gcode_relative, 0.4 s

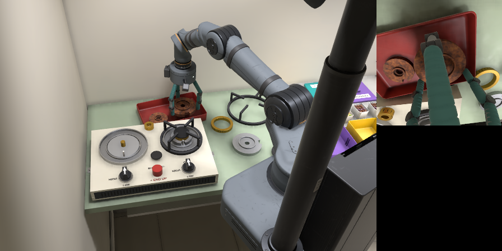R 694 -54 47, 0 0 -100, 29 -96 0, 110. Base. Camera -287 565 987, 62 -41 -67, -54 -84 1

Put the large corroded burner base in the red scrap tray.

G91 G1 X-0.7 Y0.3 Z-28.3 A0.0 B0.1 C0.0 S100.6
